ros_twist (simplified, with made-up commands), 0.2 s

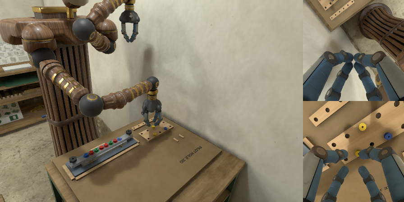R 578 134 139, 2 2 -100, 100 1 2, 41, tips 0 -31 179, 30 0 179, 0 30 178, -30 0 179. L 289 253 621, 0 0 -100, 0 -100 0, 10, tips 0 14 179, 14 0 178, 0 -15 179, -14 0 178. Base. Camera 1169 -782 867, -49 74 -46, 82 57 4

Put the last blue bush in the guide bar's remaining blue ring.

right_twist: {linear: {x: 0.096, y: 0.223, z: -0.003}, angular: {x: -0.04, y: 0.06, z: -0.32}}
right_gripper: {position: 0.041}
right_thumb: {thumb_x: 0.000, thumb_y: 0.000, thumb_z: 0.000}
right_index: {index_x: 0.000, index_y: 0.000, index_z: 0.000}
right_middle: {middle_x: 0.000, middle_y: 0.000, middle_z: 0.000}
right_ring: {ring_x: 0.000, ring_y: 0.000, ring_z: 0.000}
left_twist: {linear: {x: 0.000, y: 0.000, z: 0.000}, angular: {x: 0.00, y: 0.00, z: 0.00}}
left_gripper: {position: 0.010}
left_thumb: {thumb_x: 0.000, thumb_y: 0.000, thumb_z: 0.000}
left_index: {index_x: 0.000, index_y: 0.000, index_z: 0.000}
left_middle: {middle_x: 0.000, middle_y: 0.000, middle_z: 0.000}
left_ring: {ring_x: 0.000, ring_y: 0.000, ring_z: 0.000}
cmd_vel: {linear: {x: 0.000, y: 0.000}, angular: {z: 0.00}}
